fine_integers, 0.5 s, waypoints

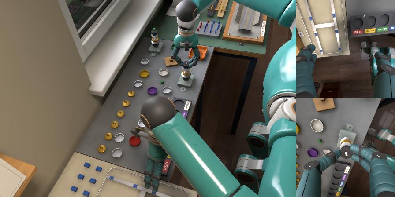R 474 9 116, 0 0 -100, -89 -46 0, 19, tips 0 -18 145, 12 17 146, -12 18 146. L 331 460 175, 0 0 -100, 0 -100 0, 126, tips 0 75 145, 12 -74 147, -12 -74 147. Base. Camera 154 717 834, 39 -51 -77, -86 -50 -11
47359,944,11604,-26849,16259,0,1856,0,-1792,14477,1152,1708,14618,-1151,1841,14600,33091,45958,17516,-31415,9,3,12610,0,7514,14545,1152,-7407,14654,-1151,-7407,14654,0,0,0

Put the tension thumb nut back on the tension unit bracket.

47348,731,11603,-15480,27314,-5,387,0,-442,13967,1151,642,14226,-1152,672,14220,33096,45956,17517,-31414,8,3,12610,0,7514,14545,1152,-7407,14654,-1152,-7407,14654,-2,-14,0
